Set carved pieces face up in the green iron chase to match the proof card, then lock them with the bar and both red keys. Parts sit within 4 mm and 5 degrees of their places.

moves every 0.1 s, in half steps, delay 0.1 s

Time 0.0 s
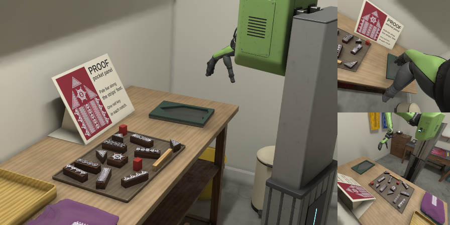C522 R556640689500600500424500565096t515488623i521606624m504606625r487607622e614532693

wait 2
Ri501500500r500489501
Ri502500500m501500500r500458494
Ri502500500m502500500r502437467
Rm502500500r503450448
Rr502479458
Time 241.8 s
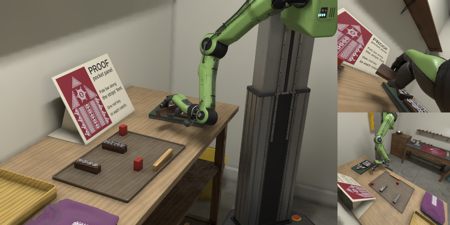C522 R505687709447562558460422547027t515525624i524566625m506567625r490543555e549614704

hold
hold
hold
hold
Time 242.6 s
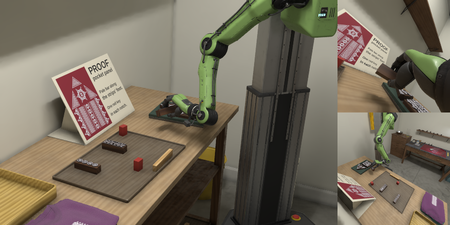C522 R505686709447562558460421547027t515525624i524566625m506566625r490543555e549614704

R496512495498500499500
R491526492495502497500
R489540491493502493500
R489548491491502492500
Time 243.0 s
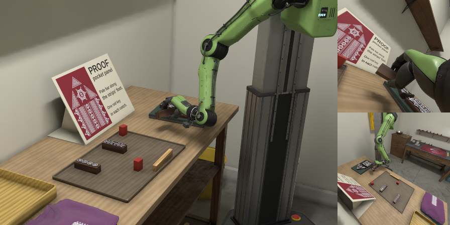C522 R504689708448563557459423548027t515525624i524566625m506566625r490543555e550615702

R493548493491502492500
R497544498492500490500
R500534500492500490500
R502526501494500494500
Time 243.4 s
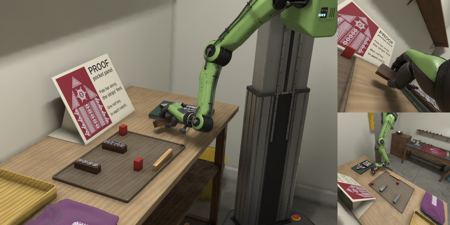C522 R502699707453570554455428553027t515525624i524566625m506566625r490543555e554620698

R502520501496500495500
R499516502496500495500
R500512500
R500506500498500499500
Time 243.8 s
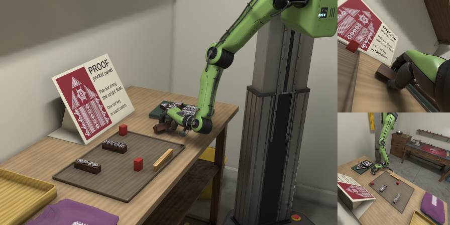C522 R503704707456573551452432556027t515525624i524566625m506566625r490543555e555621696

R500504500
hold
hold
Rt500508499i499494499
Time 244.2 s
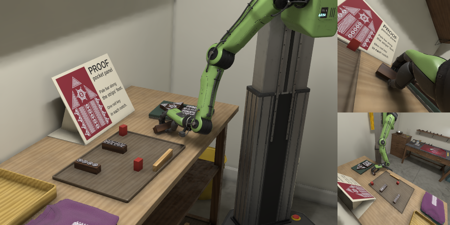C522 R503705707456574551452433556026t515526624i524567625m506567625r490543555e556622696

Rt500506499i499496499m500496498
R500500500t500502500i500498500m500498500
Rt500499500i500501500m500501500
R500500500t500497500i500502500m500502500
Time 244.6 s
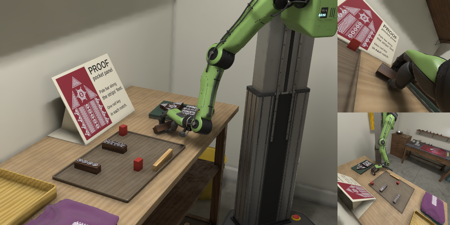C522 R503705707456574551452433556027t515526624i523568625m506568626r490543555e556622696

R501500498t500496500i500502499m500502499
R503500495
R506500494i500501500
R506500494t500495500
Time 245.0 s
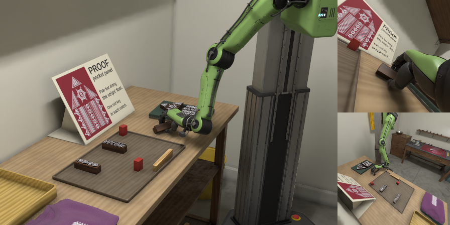C522 R503705707456574551452433556030t515526623i524570625m507571625r490543555e556622696

R506500494
R505500492t500494501i500499500
R505500492498500499500
R504500493t500494501
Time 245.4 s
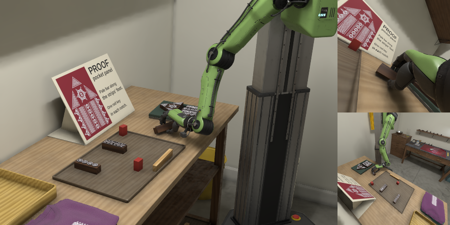C522 R504705705456574551452433556031t515524623i524571625m507571625r490543555e556622695

R506500494t500493501
R506498494
R507498493t500488501i500504500m500505500r500499501
R504498493t499486501i500506500m500506500r500498505
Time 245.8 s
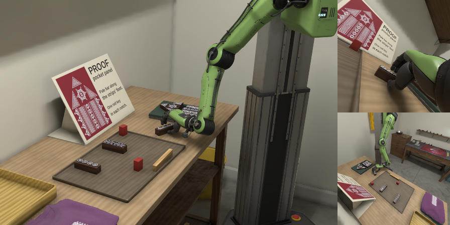C522 R505705704456575550451433557032t516524623i524570625m507571625r490543555e556622696

R505498492500500500500t499485501
R506496490t499485501r500499505
R509494489t499485501r500499506
R508494491502500501500t499485501
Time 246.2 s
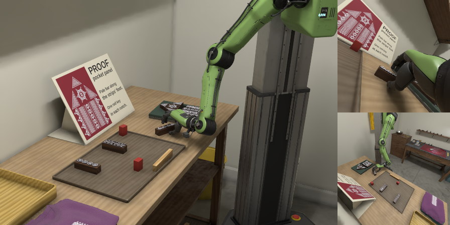C522 R507704703456574551452433556042t515520624i524576625m507577625r490541561e555622696

R506494490
R504488493502500501500t499488500
R502480497504500505500r500500501
R500468500507500507500i500501500
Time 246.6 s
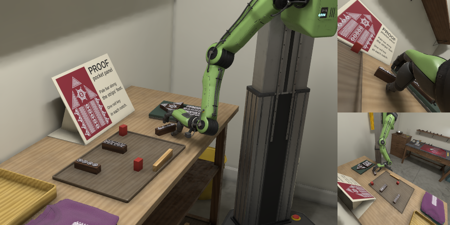C522 R508702701456574551452432556050t515511625i524576625m507577625r490540565e555621696

R500456500508500510500t500504500
R497440498510496511500t501510500
R493432489509492508500t501504500i500497500m500497500
R490452451502482494500t500509500
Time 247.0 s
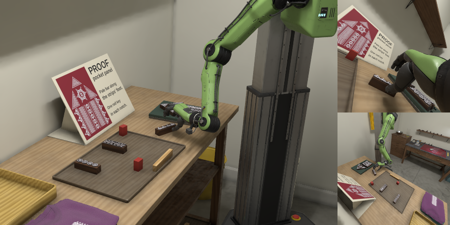C522 R508693700451568554456427552052t515510625i524577625m507577625r490540566e552618699

R492480412493472477500t500505500
R495496388490464468500t500505500
R502502381489460465500t500501499i500501500
R512502383489458465500t500505499i500498500m500497499r500500499
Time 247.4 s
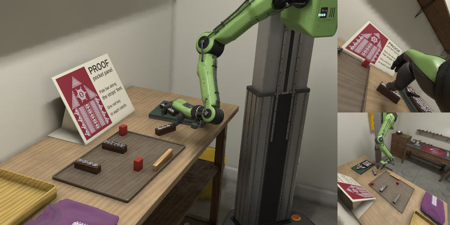C522 R506687685451576543438435544042t515517625i524574625m507574625r490540566e544611698

R519502387489456465500t500503500i500499500m500499500r499500500
R525504388488454466500t500503500m500499500r500500499
R532504390490454468500t500500501m500501501r500500501
R537502389490452468500
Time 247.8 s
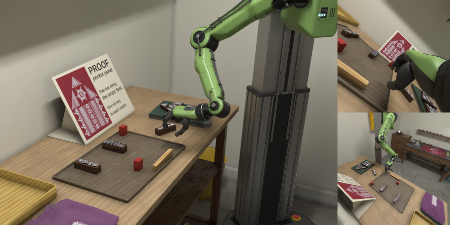C522 R510688660461589523413456524038t515520624i524573625m507572625r490540566e538605694

R542500389491448469500
R544496396492448471500
R546492401492450476500
R545488410492452479500
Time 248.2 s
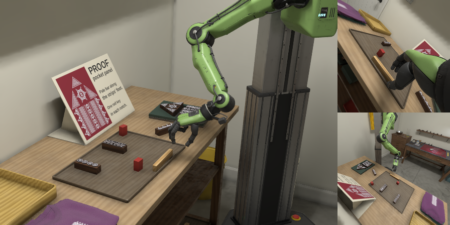C522 R519689636477597506403478492038t515520625i524573625m507573626r490540566e534601688

R544488419493456481500
R536490435492464486500
R527490453495474490500
R515494476496486495500
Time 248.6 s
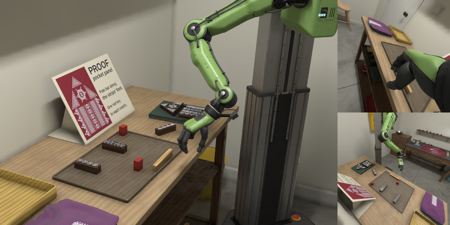C522 R529687619490599496408489463038t515520625i524573625m507573626r490540567e531597683

hold
hold
hold
B500500500
B502500496
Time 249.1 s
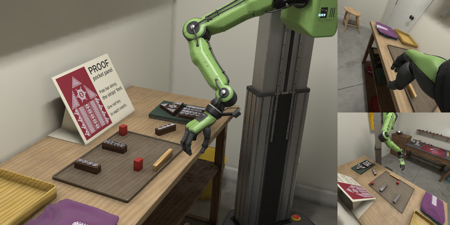C522 R531686615493600494410491458038t515520625i524573625m507573626r490540567e530596682

R500500500500500500500 B506500488
B512500480
R501500498 B516500474
R501500498 B521500468
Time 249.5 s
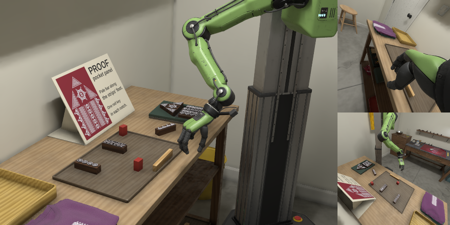C522 R527686618492600494408491462038t515520625i524573625m507573626r490540567e530596684

R500500500 B525499461
B529499454
B532499450
B535499444
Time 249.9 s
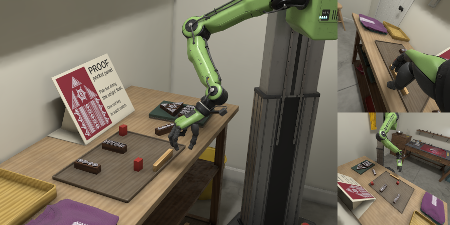C522 R519686624492600496404491474038t515520625i524573625m507573626r490540567e530595689

B538499437
R500500500 B540499431
B543498425
B544498420
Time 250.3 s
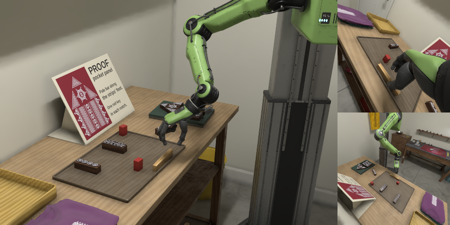C522 R508686633491600497401491493038t515520625i524573625m507573626r490540567e532595695

B545498418
B545497417
B546497415
B545497416
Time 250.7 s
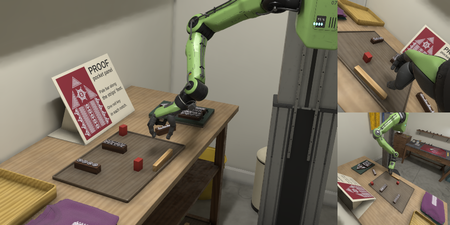C522 R498686648491600500402491517038t515520625i524573625m507573626r490540567e536595702

B544497418
B542497420
B540497424
B538498429
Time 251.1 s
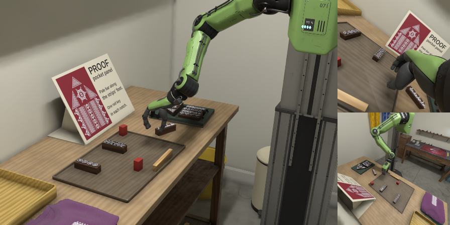C522 R492686665491600502409491540038t515520625i524573625m507573626r490540567e541595709

B535498435
B532498441
B528498447
B524499455
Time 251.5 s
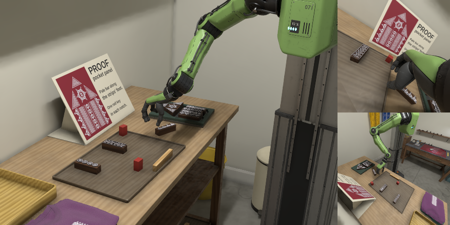C522 R490686680491600504419491557038t515520625i524573625m507573626r490540567e547595713

B520499463
B516499471
R499498497 B511499479
B505500488
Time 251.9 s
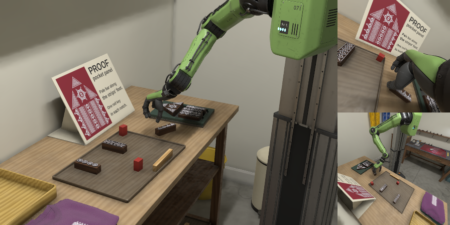C522 R490686688492600505425491566038t515520625i524573625m507573626r490540567e550595715

B501500490
R502500501 B500500480
B500500463
R501500503 B500500455
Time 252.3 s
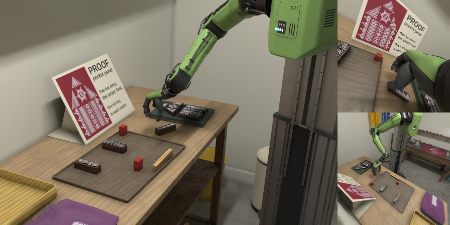C522 R491686691492600505428491569038t515520625i524573625m507573626r490540567e553596716

B500500460
B500500478
hold
R499498494
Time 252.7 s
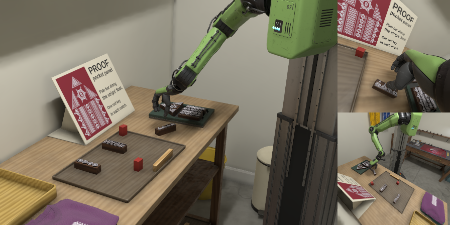C522 R499686705492600506436491576038t515520625i524573625m507573626r490540567e562595722

hold
hold
hold
R498508496498500499500
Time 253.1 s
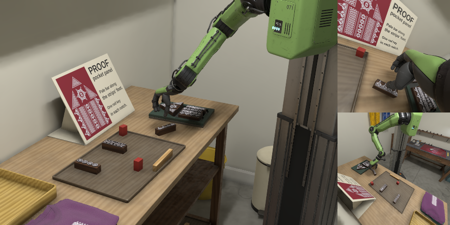C522 R498686704492600506435491576038t515520625i524573625m507573626r490540567e562595722

R496520491498498496500
R495532485497498493500
R495540482495498492500
R495542485494500494500
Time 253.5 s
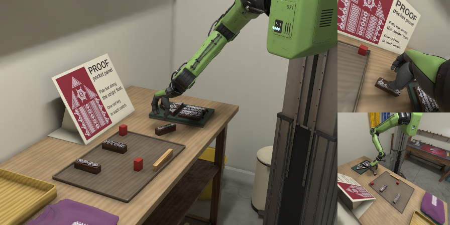C522 R498690702495600504434493575038t515520625i524573625m507573626r490540567e564600720

R495540492496500495500
R498534496498498496500
R498526499497498498500
R500514500498500499500
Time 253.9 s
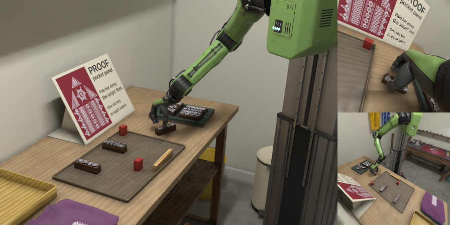C522 R497698700499600501434498575038t515520625i524573625m507573626r490540567e566608714

hold
R500500500
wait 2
R500504500
R500508500498500499500
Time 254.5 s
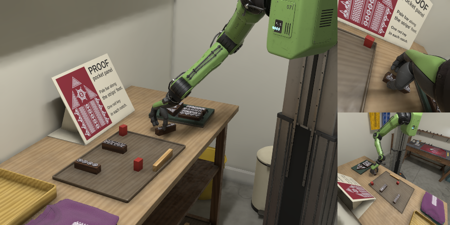C522 R497700700500600501434499575038t515520625i524573625m507573626r490540567e567610713

R500514500
R500518500
R500516500499500497500
R500510500
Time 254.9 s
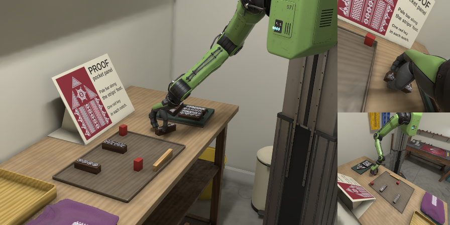C522 R497703700500600499434501575038t515520625i524573625m507573626r490540567e567612711

R500506500
R500502500
hold
Rt500506500i500497501m500495500
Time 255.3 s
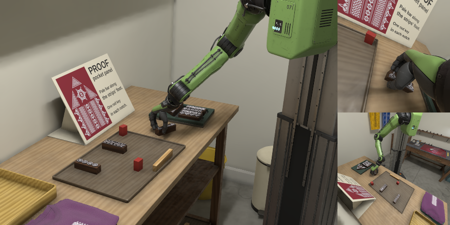C522 R497705700501600500434501575038t515520625i524573625m507573626r490540567e567613710

Rt500513500i500489501m500487500
Ri500488500
Rt500506499i500497499m500497499r500500499
Rt501517494i499496497m499494496r500500497
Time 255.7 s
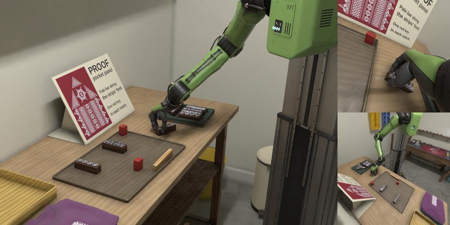C522 R497704700501600500434501575024t515526626i524565626m507565627r490540567e567613710

Rt503527490i498491496m499489494
Rt503529489i498487496m499486494r500500497
Rt503528489i498486496m499485493r500500497
Rt503528489i498485496m499484493
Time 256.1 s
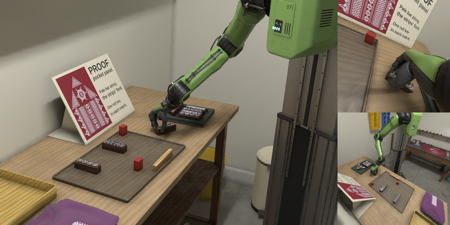C522 R497705700501600500434501575022t515530624i523567625m506566625r490540563e567613710

R501490498r500500497
R501480498501500503500
R500466500502500504500r500501497
R500450500504500505500
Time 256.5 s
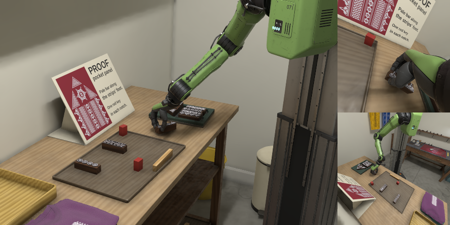C522 R497702700500600500434500575022t516530624i523567625m506566625r490540560e567611711

R499430497508494505500
R496418495514488504500t502528488r500501498
R496436495512490503500
R498468496
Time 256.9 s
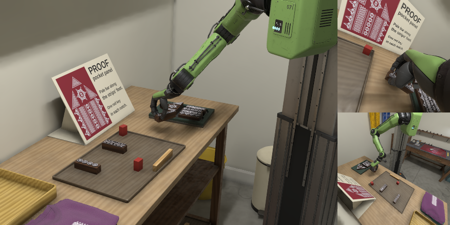C522 R496687700496600507430492571022t515530624i523567625m506566625r490542557e563601719

R501490498503498499500
hold
R500500500500500500500
hold
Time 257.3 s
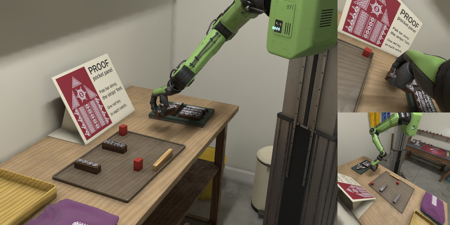C522 R496685700496600509429491570022t515530624i523567625m506566625r490542556e562598720

hold
R487500499501508503500
R468500499500518507500
R451500495501528510500
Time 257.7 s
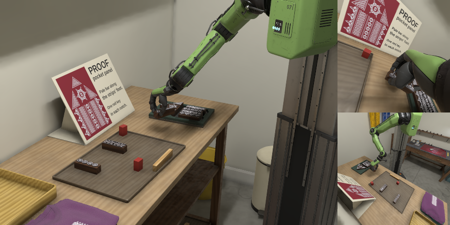C522 R494685700494599509432490573022t515530624i523567625m506566625r490542556e562599720

R438500494501538510500
R425498488498546511500
R419494487496552510500t501528489r500501499
R427490485497548505500
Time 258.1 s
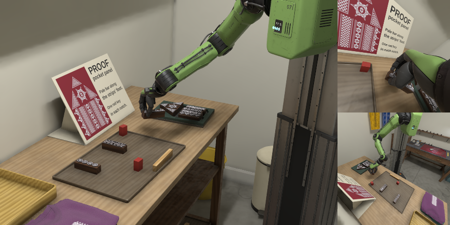C522 R480685698490599510457487589022t515530624i523567625m506566625r490542556e556611709

R440486486497542501500
R455486488498532499500
R470488491497522501500
R487494494499512502500
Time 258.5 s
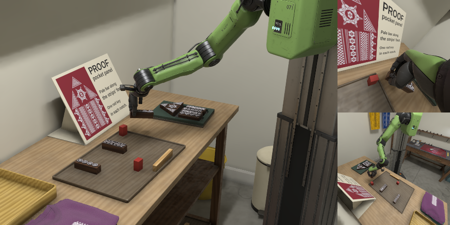C522 R469683695492599511483488598022t514530624i523566625m506566625r490543555e544618694

R498496499500504500500
hold
hold
B499500501
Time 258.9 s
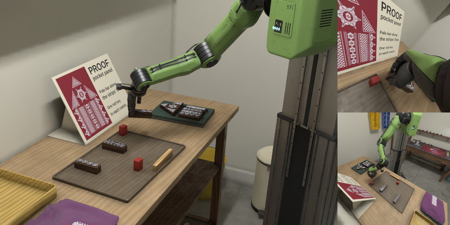C522 R468683694492599510487489598022t514530624i523566625m506566625r490543555e542619691

B490500510
B475499526
R503498499 B462499540
B458499542
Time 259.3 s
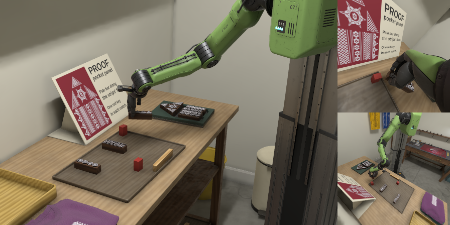C522 R469683690492599510481488598022t514530624i523566625m506566625r490543555e543618691

B465499534
B481500520
R492504497 B495500500
B501500483
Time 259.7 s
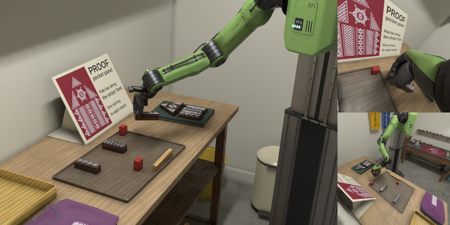C522 R475682686491599509474489596022t514530624i523566625m506566625r490543555e548619692

B501500469
R505498503 B501500456
B500500445
R502500504 B500500436
